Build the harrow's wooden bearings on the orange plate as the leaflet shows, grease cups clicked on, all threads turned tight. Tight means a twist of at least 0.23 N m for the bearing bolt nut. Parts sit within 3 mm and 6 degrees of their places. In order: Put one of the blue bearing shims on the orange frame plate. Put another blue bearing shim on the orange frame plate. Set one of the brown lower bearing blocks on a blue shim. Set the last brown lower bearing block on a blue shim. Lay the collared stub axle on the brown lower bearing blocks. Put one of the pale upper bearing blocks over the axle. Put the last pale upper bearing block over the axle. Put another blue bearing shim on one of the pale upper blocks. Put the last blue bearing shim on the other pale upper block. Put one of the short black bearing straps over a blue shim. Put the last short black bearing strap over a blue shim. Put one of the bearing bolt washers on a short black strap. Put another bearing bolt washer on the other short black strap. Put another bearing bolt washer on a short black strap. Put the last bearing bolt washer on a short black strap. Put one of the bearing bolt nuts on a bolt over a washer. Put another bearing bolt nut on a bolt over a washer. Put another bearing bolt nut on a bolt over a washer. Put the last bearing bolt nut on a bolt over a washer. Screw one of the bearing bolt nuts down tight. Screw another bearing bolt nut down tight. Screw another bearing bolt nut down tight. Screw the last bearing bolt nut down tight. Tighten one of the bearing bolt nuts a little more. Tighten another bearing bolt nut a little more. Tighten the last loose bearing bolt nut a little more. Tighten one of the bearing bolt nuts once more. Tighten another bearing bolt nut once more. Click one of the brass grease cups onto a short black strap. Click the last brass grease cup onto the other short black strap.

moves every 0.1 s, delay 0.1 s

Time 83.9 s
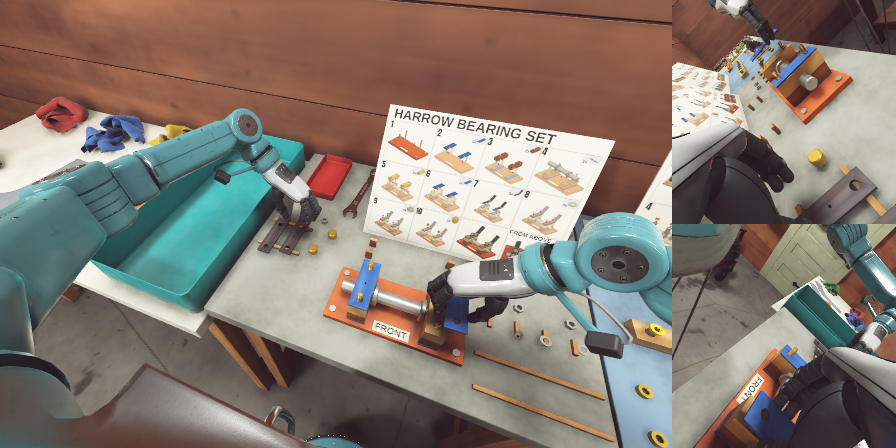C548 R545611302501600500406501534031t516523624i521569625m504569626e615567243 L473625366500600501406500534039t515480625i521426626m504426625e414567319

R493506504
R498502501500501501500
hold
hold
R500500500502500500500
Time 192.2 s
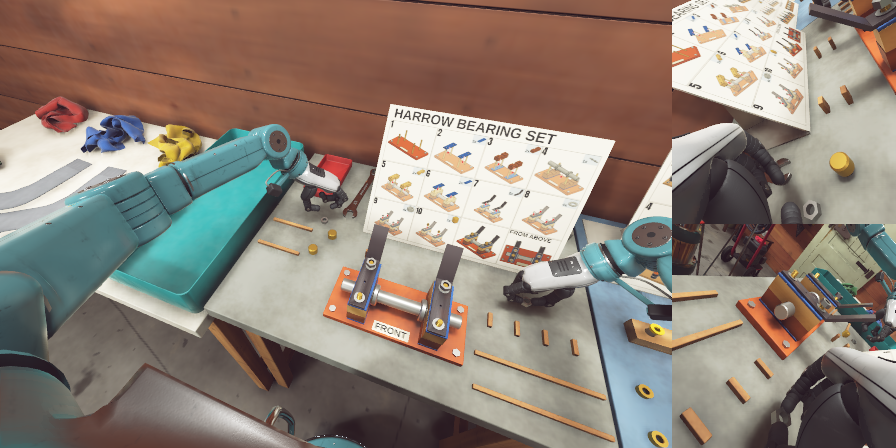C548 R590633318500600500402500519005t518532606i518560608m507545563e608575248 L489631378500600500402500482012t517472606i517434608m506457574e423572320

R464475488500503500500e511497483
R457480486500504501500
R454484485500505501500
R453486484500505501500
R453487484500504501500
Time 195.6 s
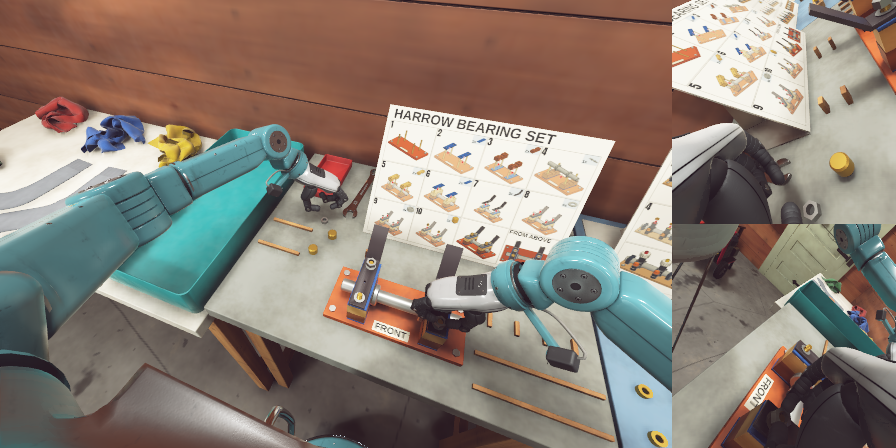C548 R540620302501600500406501535005t518532607i518560608m507545563e607581241 L489631378500600500402500482012t517472606i517434608m506457574e423572320

R500498500t500499500i500501500 L498521500500490500500
R500497500t500498500i500502500 L499524500500493500500
R500491500t500497500i500503499 L500520500
R500485500t500497501i500503500 L500513500
R500488500t500497500i499505500m500499504 L500506500501499500500
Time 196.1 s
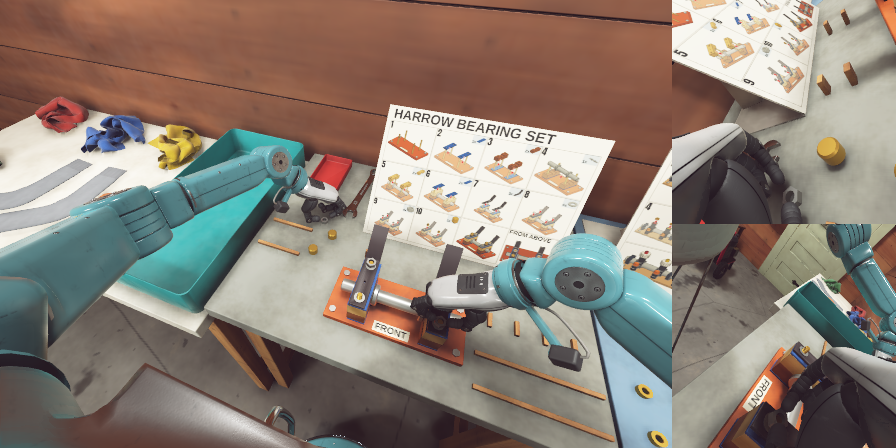C548 R540618302501600500406500535008t518530607i518562608m507545563e608581242 L488641378500600500405500468012t517472606i517434608m506457574e423576318

Rm500498507 L500502500
Rm500498508
Rm500500506
Rm499501505 Lt500497500i500503500
Lt500495500i500505500
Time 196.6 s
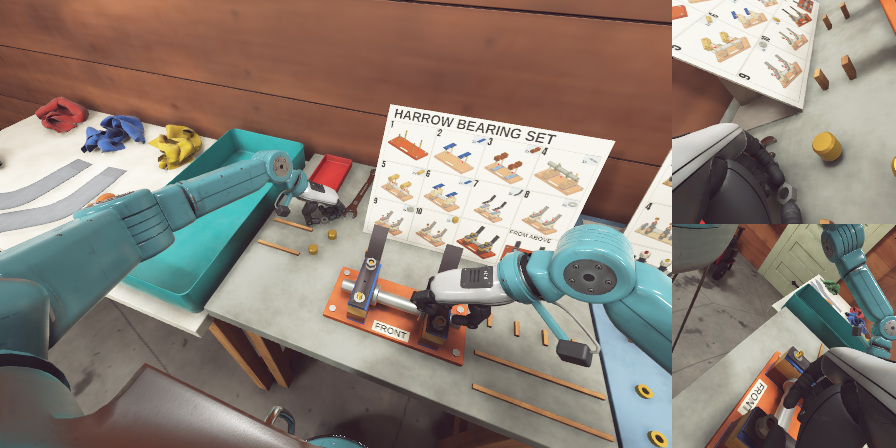C548 R540615302501600500406501535013t518527607i517567608m507543571e608580243 L488642378500600500405500467012t517472606i517434608m506457574e424577317

hold
Rm500500501 Li500505500
Li501505500
Lt500502499i500502499
Lt501499498i501503498m500500498
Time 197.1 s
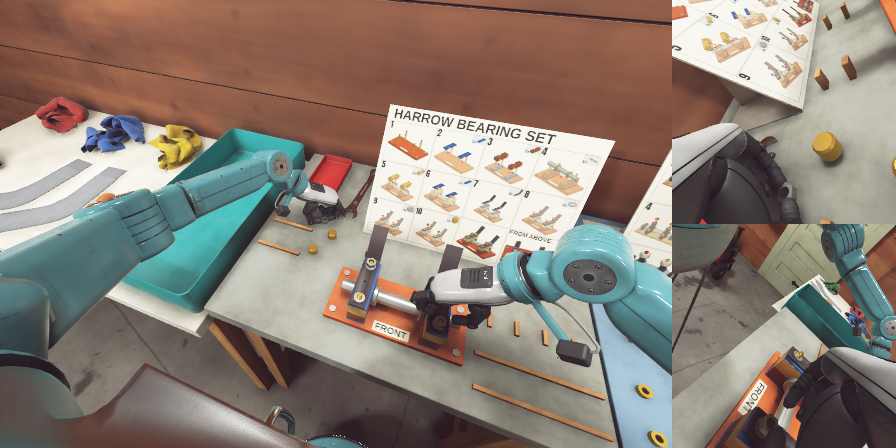C548 R540615302501600500406501535013t518527607i517567608m506543574e608580243 L488642378500600500405500467005t517468607i518439608m506457574e424577317

Lt501496497i501504497m500500497
Lm500500497
Lt501494498i501506498m500500497
Lt500495498m500500497
Lm500500497
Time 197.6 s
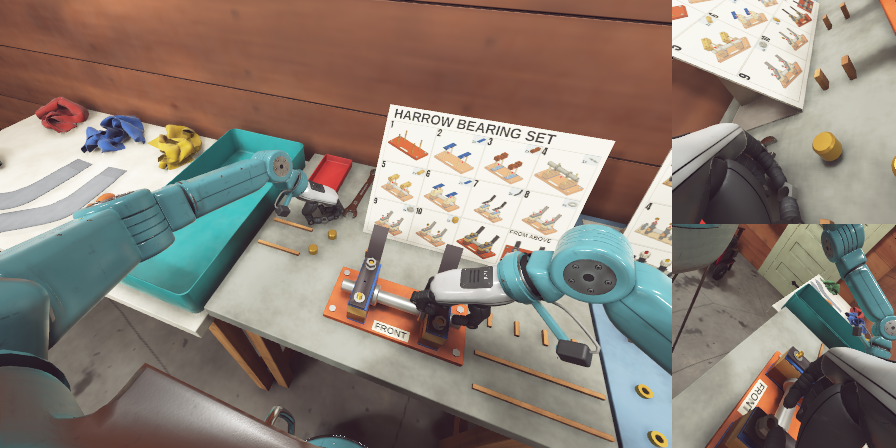C548 R540615302501600500406501535013t518527607i517567608m506543574e608580243 L488642378500600500405500467004t518467606i518439607m506457570e424577317

Lt500494498i501507497m500500497
R503498499 L500499500
R514490493 L500496500m500500497
R524482488 L500492500
R518486491 L500487500m500500497
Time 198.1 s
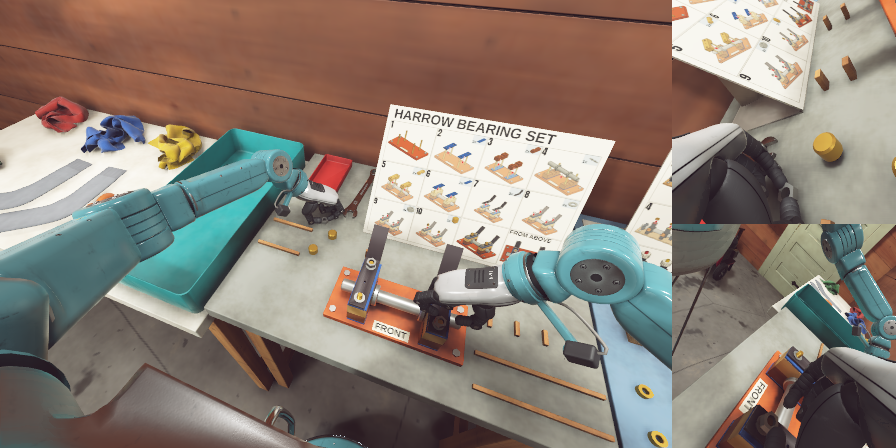C548 R542613301501600500406501535013t518527607i517567608m506543574e610578241 L488641378500600500405500467004t518467606i518440608m506456566e423577317

R507495497 L500482500
L500476499500501500500
L501471496500502500500m500499499
L506471480499506500500
L511474464499511500500
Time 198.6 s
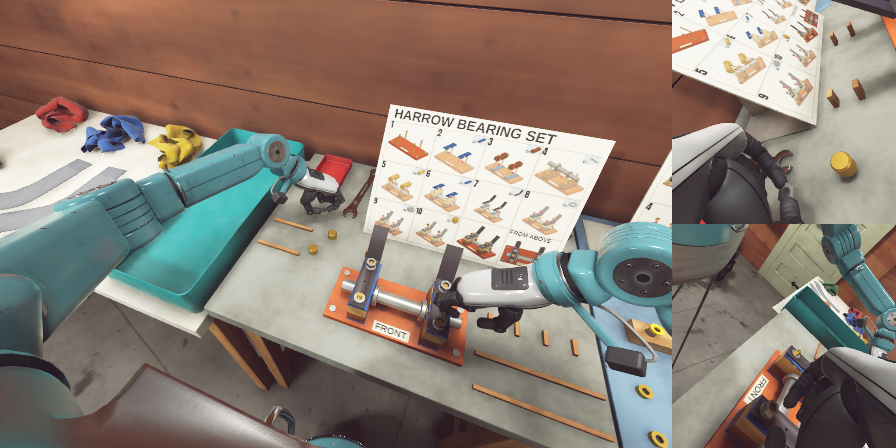C548 R547609298501600500406501535013t518527607i517567608m506543574e613576238 L488631377500600501405500469004t518468606i518440608m506456563e419573318

L513479455500514500500e482492497
L514482452500515500500
L514484451499515500500
L514485450499516500500
L515486450499516500500
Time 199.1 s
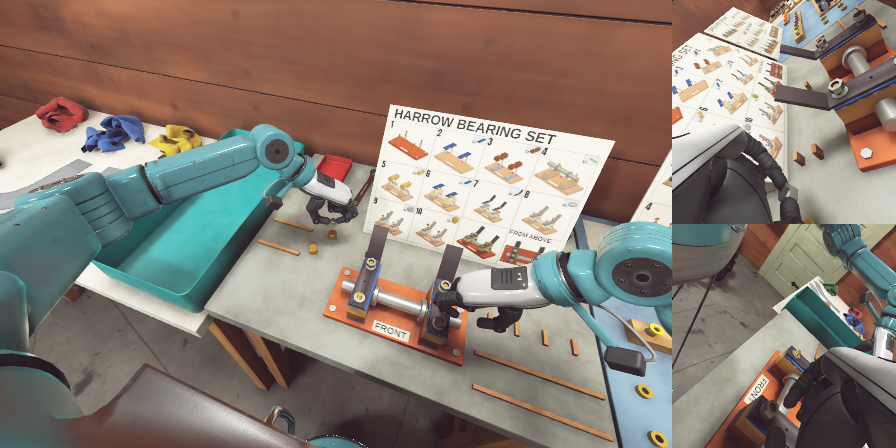C548 R547609298501600500406501535013t518527607i517567608m506543574e613576238 L495619355500600501400500492005t518468606i518440608m506455563e411569317

L515488449499516500500
L515493449499516500500
L515499449499516500500
L513503454499514500500
L512504460499512500500
